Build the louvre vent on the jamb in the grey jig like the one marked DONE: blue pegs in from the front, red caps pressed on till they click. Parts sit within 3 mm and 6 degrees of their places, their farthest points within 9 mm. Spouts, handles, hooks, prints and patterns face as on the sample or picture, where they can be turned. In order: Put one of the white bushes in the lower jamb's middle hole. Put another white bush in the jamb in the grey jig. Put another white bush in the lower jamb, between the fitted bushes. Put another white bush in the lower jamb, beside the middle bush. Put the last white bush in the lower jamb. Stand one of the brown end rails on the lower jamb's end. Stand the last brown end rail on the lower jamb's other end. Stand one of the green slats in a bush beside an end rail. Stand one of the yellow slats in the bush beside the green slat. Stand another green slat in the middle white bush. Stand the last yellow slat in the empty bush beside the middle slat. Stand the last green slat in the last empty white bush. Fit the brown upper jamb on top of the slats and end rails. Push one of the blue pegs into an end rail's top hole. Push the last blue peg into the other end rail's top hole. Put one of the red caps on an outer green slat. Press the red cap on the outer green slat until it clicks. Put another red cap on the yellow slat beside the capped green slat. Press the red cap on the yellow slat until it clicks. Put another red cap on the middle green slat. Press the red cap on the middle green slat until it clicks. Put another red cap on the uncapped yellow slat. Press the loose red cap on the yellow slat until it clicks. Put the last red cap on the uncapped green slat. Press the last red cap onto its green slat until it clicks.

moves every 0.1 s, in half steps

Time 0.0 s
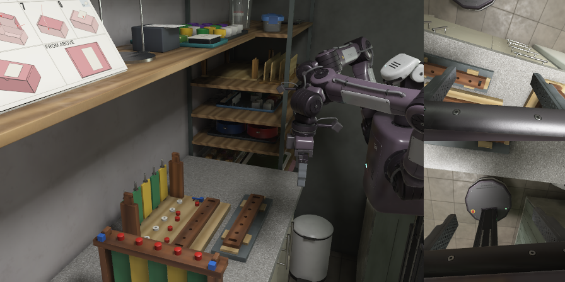C522 R582620580500600500516500599110e641555629 L564625502500600500484500401110e622559452

R502500501 L502498501
R502494501 L502494501
R504482502e498484499 L504482502e496484503
R504466500e497468501 L504468500e497466501
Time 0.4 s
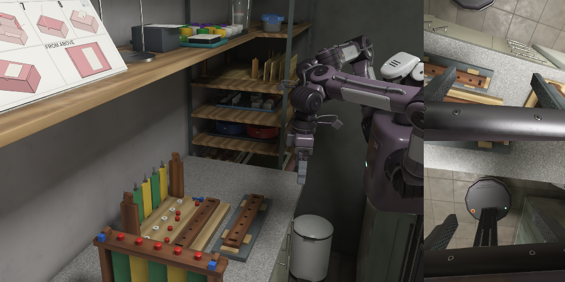C522 R582617580500600500516500599110e641554629 L564622502500600500484500401110e622558452

R504454500e499458497 L504454500e498456504
R504450502e499456493 L504448500e499456506
R502452501e499458493 L502452501e499456506
R502460501e496460498 L502460501e496460505
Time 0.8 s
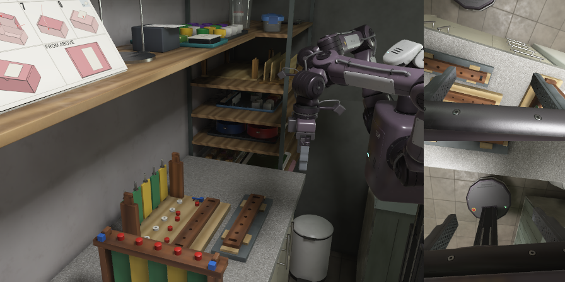C522 R582606580500600500516500599110e642544628 L564611502500600500484500401110e622548453

R502462501e496462500 L502462501e495460502
R502460501e498460499 L502460501e496460503
R504460500e498460499 L504460502e496460503
R504464500e495462502 L504462500e496462500
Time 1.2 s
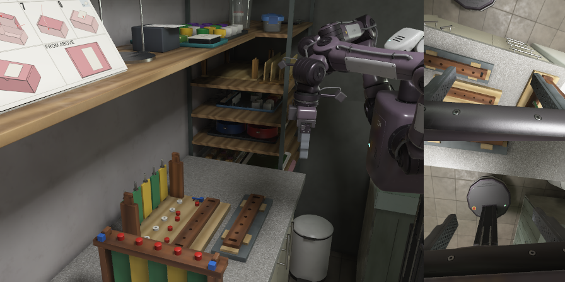C522 R582598580500600500516500599110e642535628 L564603502500600500484500401110e622539453

R504474500e492468507 L504474500e491466496
hold
hold
hold
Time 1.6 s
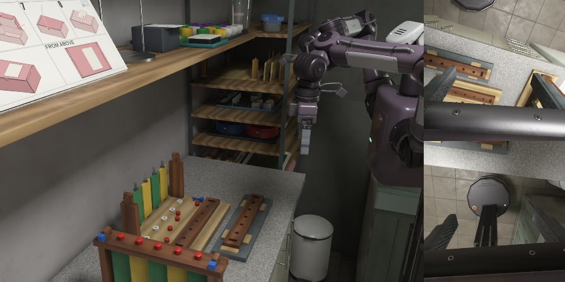C522 R582596580500600500516500599110e641531629 L564601502500600500484500401110e621535452

L502496501
R504498502
B500501499
B503507491
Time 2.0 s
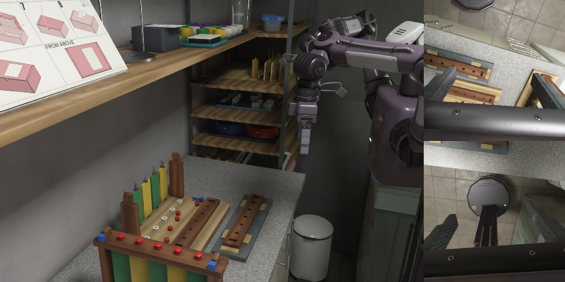C522 R582596580500600500517500599110e641531629 L564601502500600500484500401110e622535452

B509518478
B516530464
B521539453
B525546445
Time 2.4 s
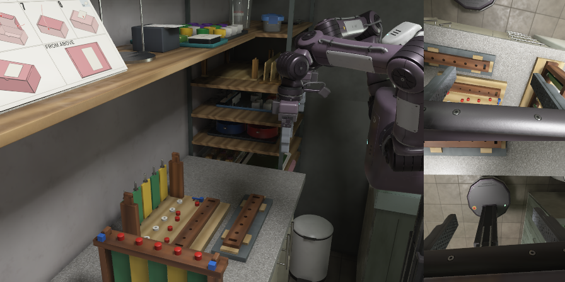C522 R578596578500600500529500596110e641531620 L550601503500600500472500404110e604535447

B528550439
B529552437
B528550438
B525545443
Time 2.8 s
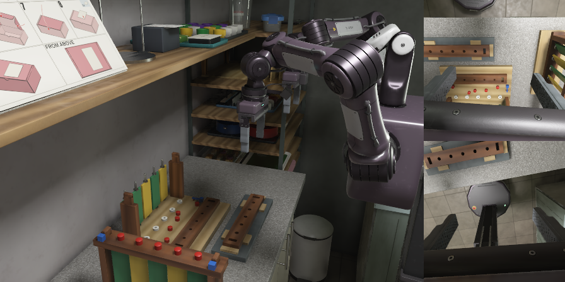C522 R568596574500600500546500589110e640531604 L527601505500600500454500411110e571535441

B521538452
B516530463
B510520476
B504508489
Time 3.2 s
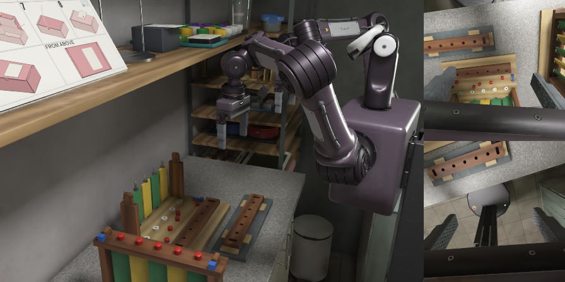C522 R564596573500600500555500583110e639531595 L515601509500600500445500416110e550535441

hold
hold
hold
hold
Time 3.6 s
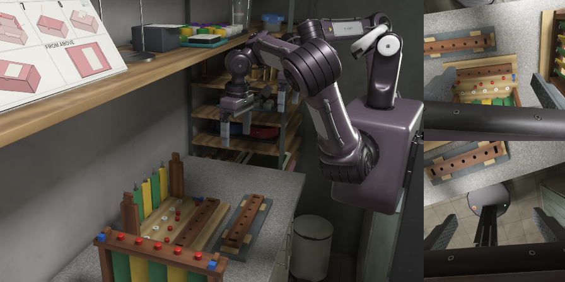C522 R566595574500600500555500583110e639531595 L518600510500600500445500416110e549535441

hold
hold
hold
hold
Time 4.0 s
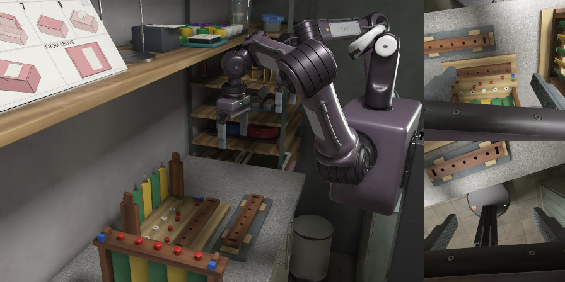C522 R564596573500600500555500583110e639531595 L516601510500600500445500416110e549535441

hold
R508508511499498502500 L516498495500500500460e511496496
R510522525497496501500 L526500484500500500460e525494486
R516540546496490503500 L545498471500500500460e540496468
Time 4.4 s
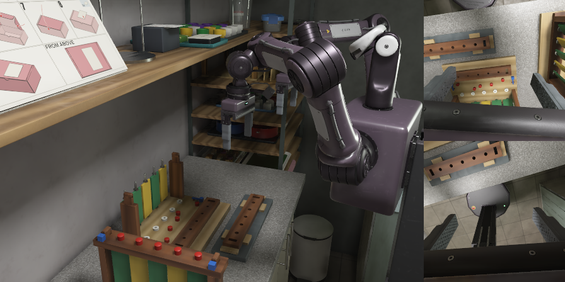C522 R565598576500600499554501584110e640533597 L519601508500600500445500416110e552535439

R519554561494486504500 L564498460e543504452
R524560570493482505500 L577498453500500500460e548510443
R525562572492480507500 L580498450500500500460e551516445
R525564572490478506500 L577498451500500500460e550520449
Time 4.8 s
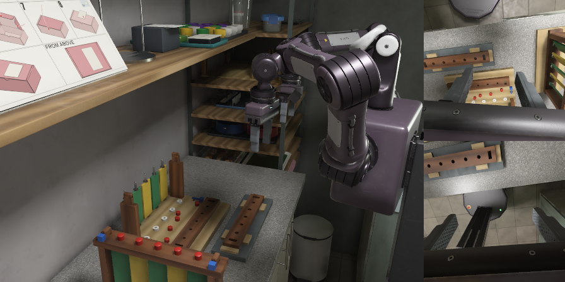C522 R570613593496600492540509591110e648542610 L536601497500600501445500417054e563537426

R521564571490476506500 L569498456498500499467e553520455
R521564571492476507500e525558550 L550500467e539514470
R521564571492476507500e524562547 L530500479
R522564573490478506500 L513498491
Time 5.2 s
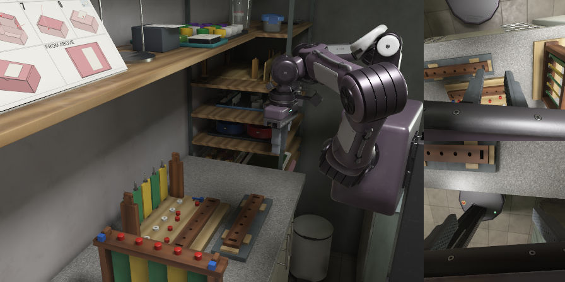C522 R575627609493598483522518596110e654554620 L546601491500600500445500417028e572541418

R520562572490478506500e517556533
R522562569493478505500
R525562568493478505500
R523558567495480506500
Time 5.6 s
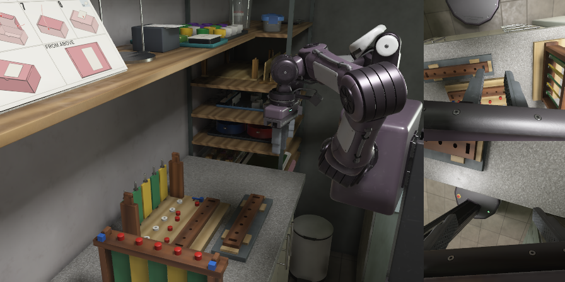C522 R579642625492596474505526596110e658565626 L546600491500600500445500417028e572541418

R521556562496484505500e498536517 L503500495
R516542546496490503500
R510526529499494502500
hold
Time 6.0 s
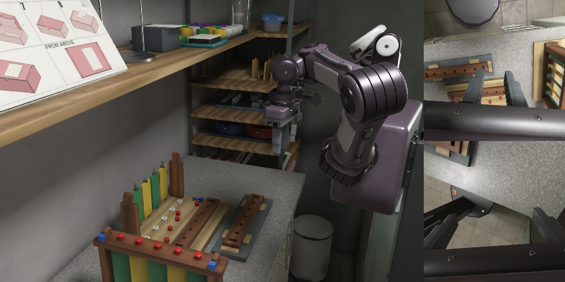C522 R582650635492596472497528596110e657571629 L546601491500600500445500417028e572542417

R503500499
R502498496500500500500
R502498496
hold
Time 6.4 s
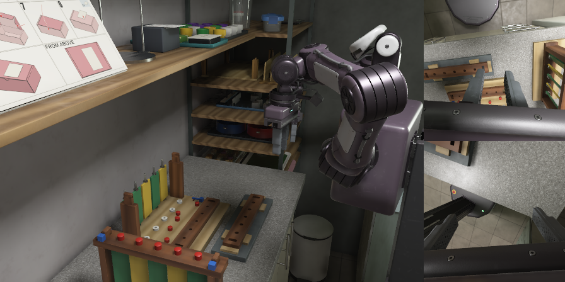C522 R582650635492596471497528596110e657571629 L546601491500600500445500417028e572541417

hold
hold
R500496496 L502498496
R501496494 L503498495
hold
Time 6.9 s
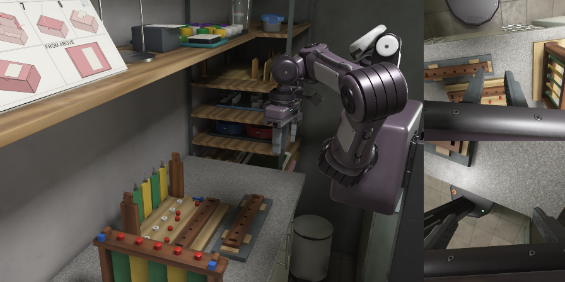C522 R582650635492596471497528596110e657571629 L546600491500600500445500416028e572541417

hold
L502500496
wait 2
L499498497503500499500
L494496499506504501500
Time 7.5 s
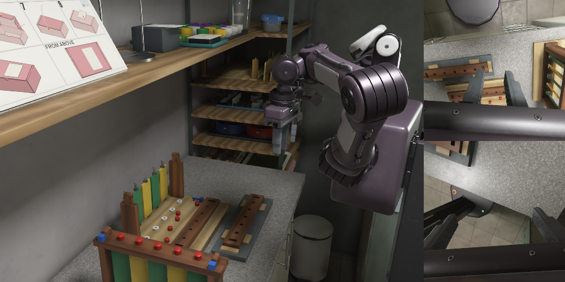C522 R582650635492596471497528596110e657571629 L546600491500600500445500417028e572542417

L487494500511506501500
L480492499513508500500
L473490500517512502500
L468488502521514503500e493524479
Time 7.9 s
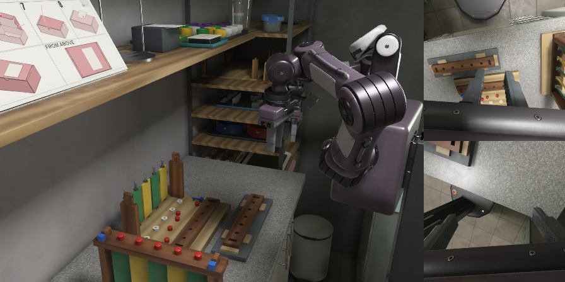C522 R582650635492596471497528596110e657571629 L541599492500599510439508421028e570546413

L463486502523516503500e492528476
L457486501525518503500e485536472
L450488502528520507500e478542472
L444490501529522510500e473550469
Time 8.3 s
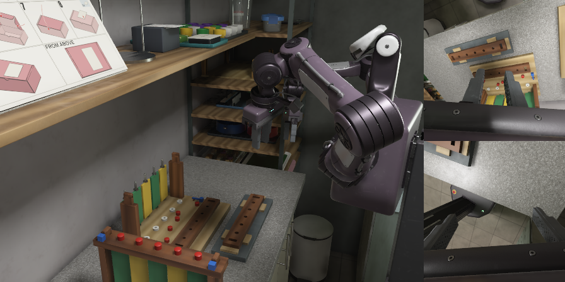C522 R582650635492596471497528596110e657571629 L531596493500595530429521433028e567554407

L440494500530522511500e470556470
L435500501532522511500e469560473
L429504503532524516500
L428512505529526519500
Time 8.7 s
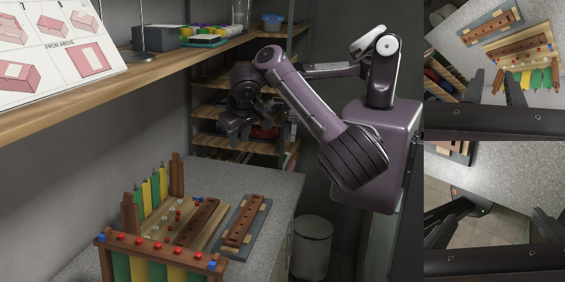C522 R582650635492596471497528596110e657571629 L516596493499585552416528454028e560568401

L426522510528526520500
L426532519527524522500e447574499
L427542526524524523500e441576507
L430554534519526525500e438570517
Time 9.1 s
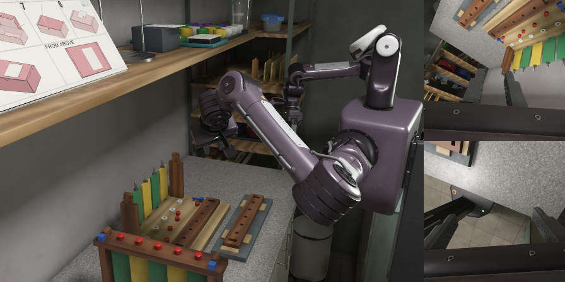C522 R582650634492596472497528596110e657571629 L499603498499573569405521477028e549583400

L437564547515528528500e438564525
L444572559513530529500e434562534
L452578570507530530500e434562543
L461584579502532532500e433554554
